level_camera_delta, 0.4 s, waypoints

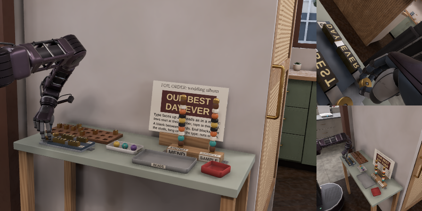R -403 432 1342, 0 100 0, -7 0 -100, 13, tips 13 25 104, 25 47 104, 7 54 105, -8 34 49, -18 33 45. Base. Camera 462, 1 21 98, 100 -5 0

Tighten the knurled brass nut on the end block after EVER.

R501499499500528500487t503521492i494495498m498488494r500501499l500501498 B500500500
